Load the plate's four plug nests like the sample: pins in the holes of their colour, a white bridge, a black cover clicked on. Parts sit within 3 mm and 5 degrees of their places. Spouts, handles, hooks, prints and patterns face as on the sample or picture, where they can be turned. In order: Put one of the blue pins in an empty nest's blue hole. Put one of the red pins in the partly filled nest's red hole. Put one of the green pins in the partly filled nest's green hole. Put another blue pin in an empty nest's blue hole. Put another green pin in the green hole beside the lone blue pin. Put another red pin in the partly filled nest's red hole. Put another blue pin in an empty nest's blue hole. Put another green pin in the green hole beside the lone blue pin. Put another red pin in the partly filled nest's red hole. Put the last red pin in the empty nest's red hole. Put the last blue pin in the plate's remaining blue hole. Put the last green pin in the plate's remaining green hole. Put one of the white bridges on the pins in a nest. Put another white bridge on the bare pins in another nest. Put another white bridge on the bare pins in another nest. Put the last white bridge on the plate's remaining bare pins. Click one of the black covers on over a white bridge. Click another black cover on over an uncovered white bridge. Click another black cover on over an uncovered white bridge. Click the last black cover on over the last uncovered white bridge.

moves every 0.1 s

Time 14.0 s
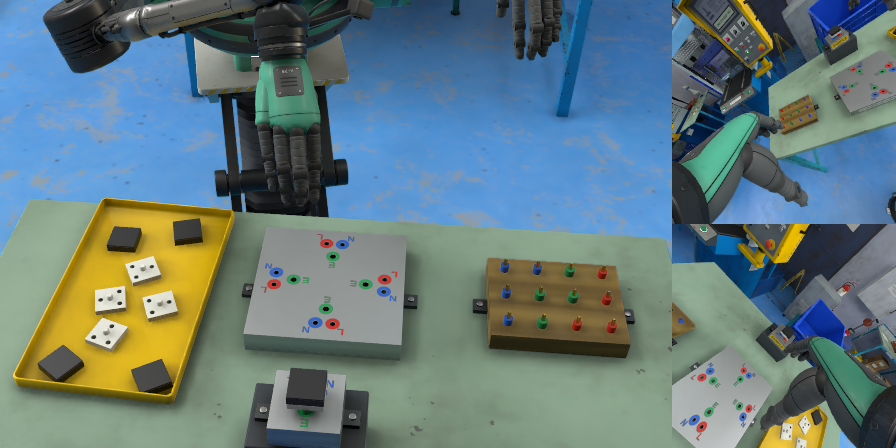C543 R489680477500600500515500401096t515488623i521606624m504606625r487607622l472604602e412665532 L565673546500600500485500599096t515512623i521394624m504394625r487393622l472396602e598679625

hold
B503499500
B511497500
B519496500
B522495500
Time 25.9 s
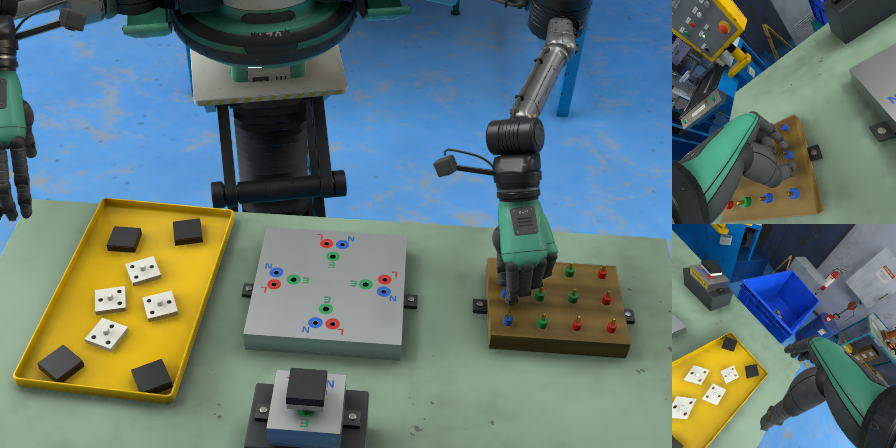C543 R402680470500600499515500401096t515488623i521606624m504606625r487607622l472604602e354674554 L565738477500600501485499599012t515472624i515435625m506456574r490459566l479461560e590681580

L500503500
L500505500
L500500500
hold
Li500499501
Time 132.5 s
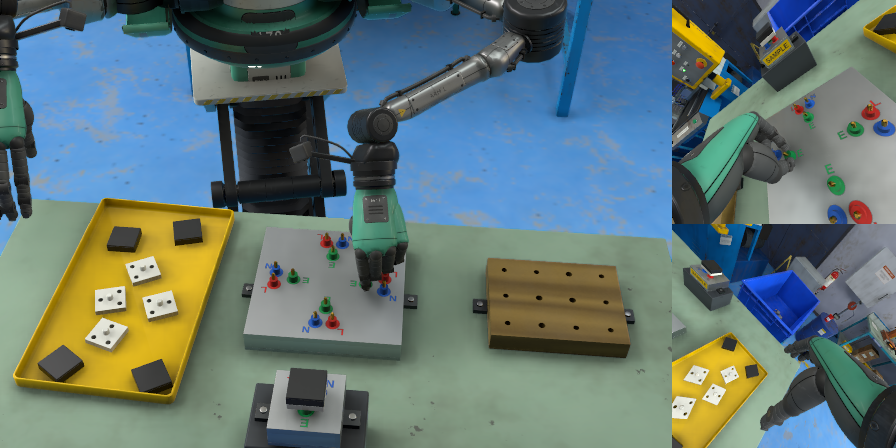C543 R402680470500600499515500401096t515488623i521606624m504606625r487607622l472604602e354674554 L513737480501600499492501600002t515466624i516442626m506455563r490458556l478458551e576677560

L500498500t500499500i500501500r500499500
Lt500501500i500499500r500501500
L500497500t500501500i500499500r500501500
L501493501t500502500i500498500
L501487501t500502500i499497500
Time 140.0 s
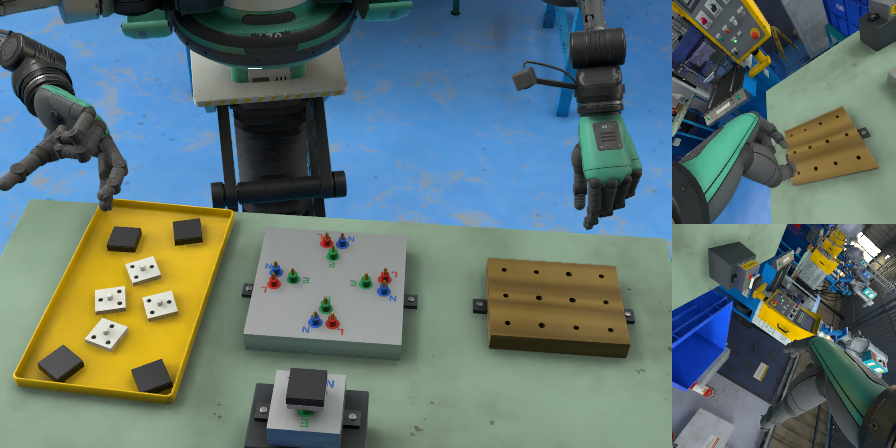C543 R420668447482516403598503482096t515488623i524605624m506606625r490540566l479539560e351674559 L589708486500600501485499599013t515473624i515433626m507456574r490460566l479461560e594673592

R503558508541507490500
R502562514540504497500
R502563521538500502500
R502559528537496505500
R503551533535492505500
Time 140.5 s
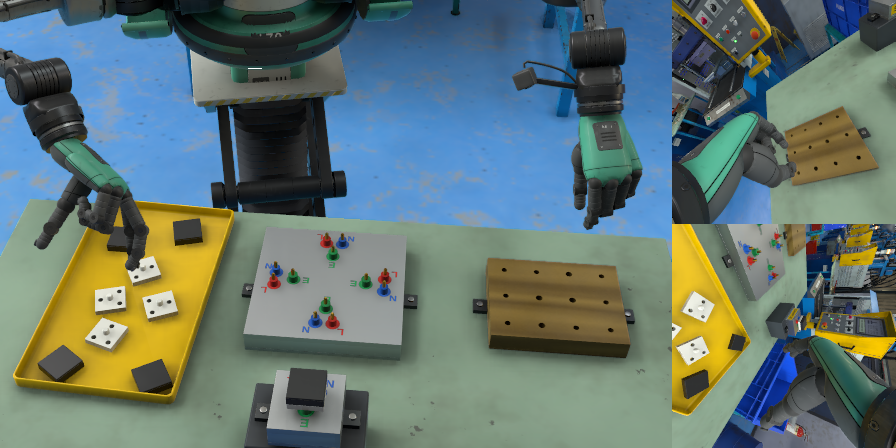C543 R421701458479573434598515486096t515488623i524605624m506606625r490540566l479539560e354673554 L589708486500600501485499599013t515473624i515433626m507456574r490460566l479461560e594673592

R505542537533489503500
R506534538530488501500
R507526538527487500500
R507518536525486499500
R507512534522486498500
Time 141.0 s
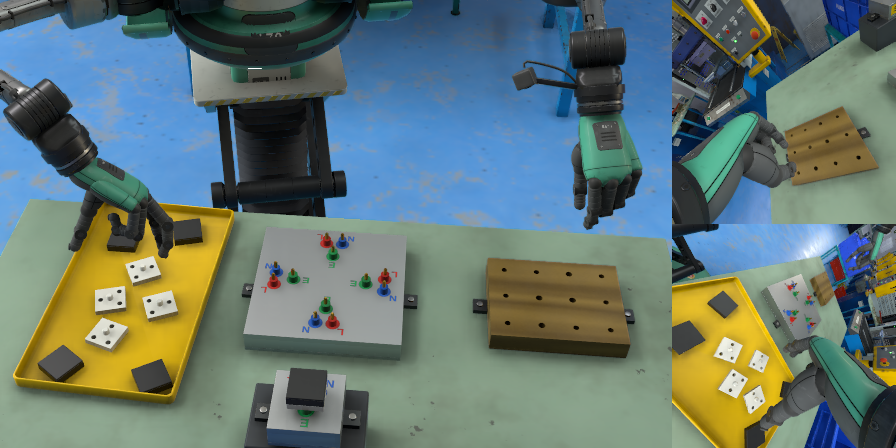C543 R425716479489596473597516517096t515488623i524605624m506606625r490540566l479539560e357676550 L589708486500600501485499599013t515473624i515433626m507456574r490460566l479461560e594673592

R506507530519487497500e505500494
R504504526516489496500e503499497
R504501522514490496500
R503501518511492497500
R503499514508493497500
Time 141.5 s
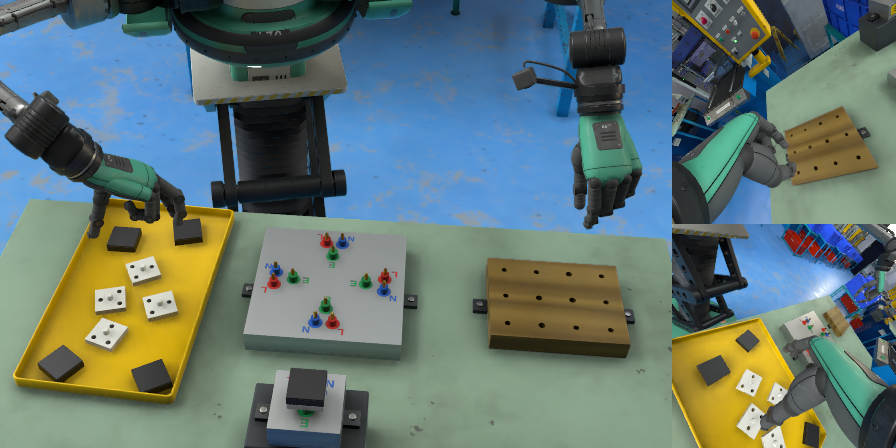C543 R427718491498600495593504537096t515488623i524605624m506606625r490540566l479539560e359676547 L589708486500600501485499599013t515473624i515433626m507456574r490460566l479461560e594672592

R502499509506495498500
R501499505504497498500
hold
R500499501
hold
hold
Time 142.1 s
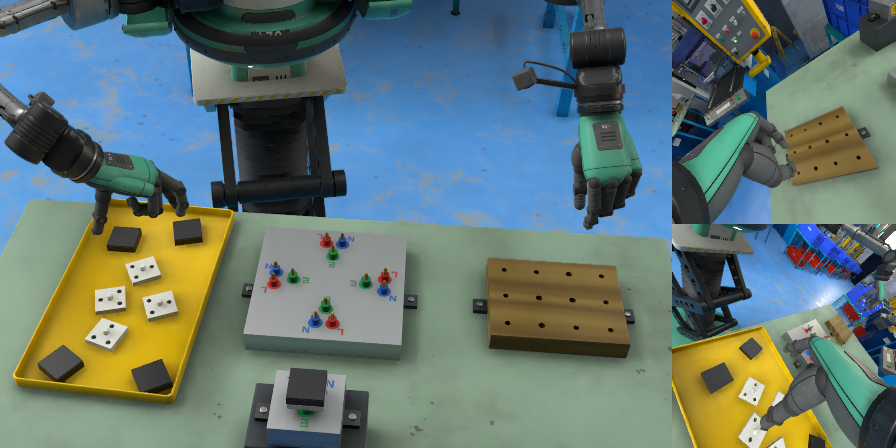C543 R428718494500600500591500541096t515488623i524605624m506606625r490540566l479539560e360677547 L589708486500600501485499599013t515473624i515433626m507456574r490460566l479461560e594672592

R499503500t500502501i500495501m500498500
R499506500t500507501i500489501m500492500
R499510500t500511501i500486501m500488500
R499513500t500512501i500488500m500488500
R498517501t500512500i500489500m500488500
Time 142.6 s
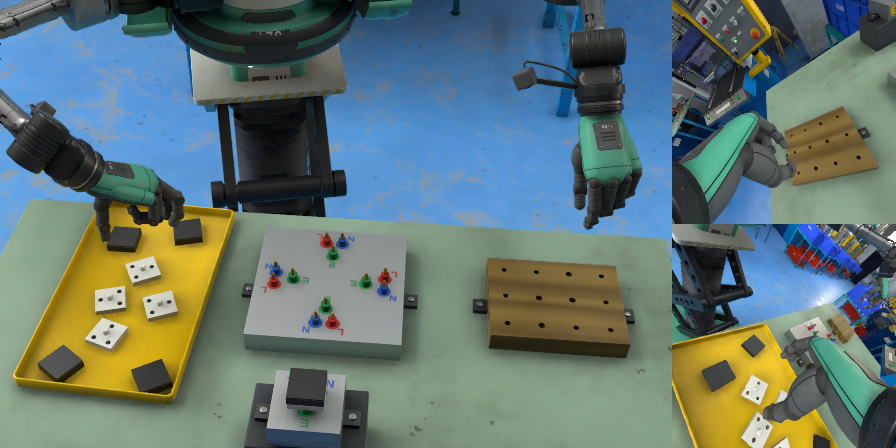C543 R428722494500600500591500541077t515500625i524589626m506594625r490540566l479539560e359678547 L589708486500600501485499599013t515473624i515433626m507456574r490460566l479461560e594672592

R497519501t500512500i500491500m500488500
R497521500t500506500i500496500m500494500e499502501
R497521500t500505500i500497500m500495500
R498518500t500503500m500498500
R499515501t500516499i499492499m500492499r500500498l500500498
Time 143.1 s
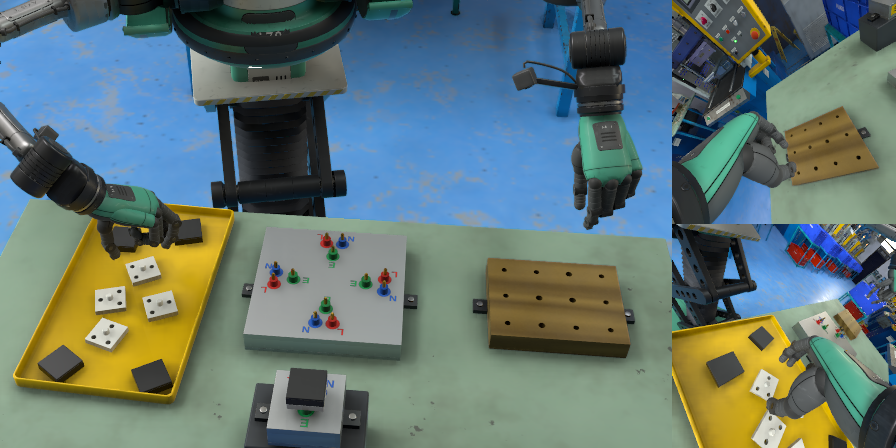C543 R426733494500600500591500541057t515510624i524582626m506583625r490540566l479539560e359680548 L589708486500600501485499599013t515473624i515433626m507456574r490460566l479461560e594672592

R499511500t500502500i500499500m500498500r501500500l500500499
R499508500i500501500r500500501
R500504500r500500501l500500501
R500501500
hold
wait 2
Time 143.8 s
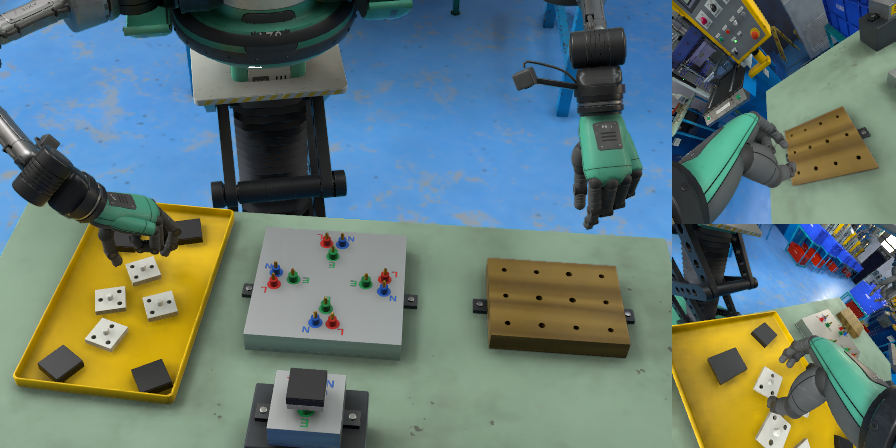C543 R426736494500600500591500541055t515512624i524581625m506582625r490540566l478539560e359681548 L589708486500600501485499599013t515473624i515433626m507456574r490460566l479461560e594672592

R500501501
R499503501
R498505501499500500500
R498506501
R499506501
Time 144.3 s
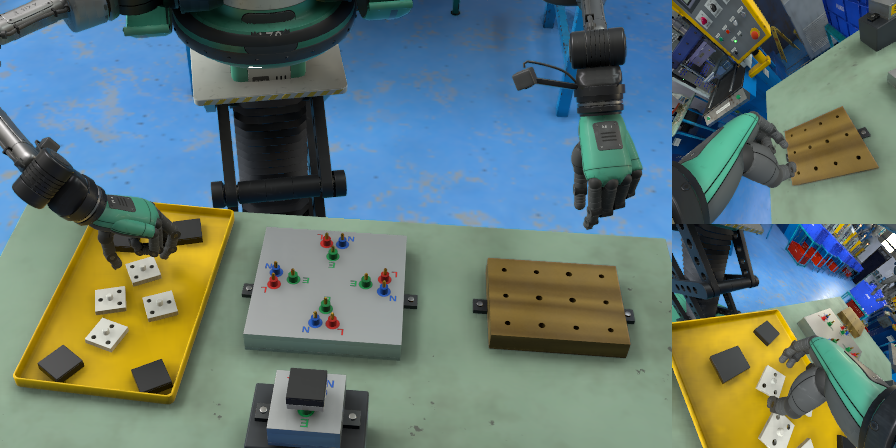C543 R426738494500600499591500541055t515512624i524581625m506582625r490540566l478539560e358682548 L589708486500600501485499599013t515473624i515433626m507456574r490460566l479461560e594672592

R500506500
R500506500
R500506500
R500505500
R500505500
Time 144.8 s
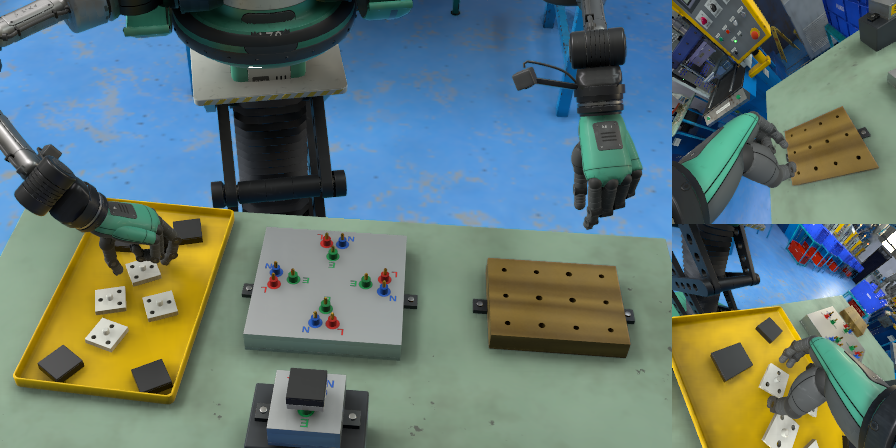C543 R426741494500600499591500541055t515512624i524581625m506582625r490540566l479539560e359683548 L589708486500600501485499599013t515473624i515433626m507456574r490460566l479461560e594672592

R500506501
R500506501
R500505500
R500503500
R500503500
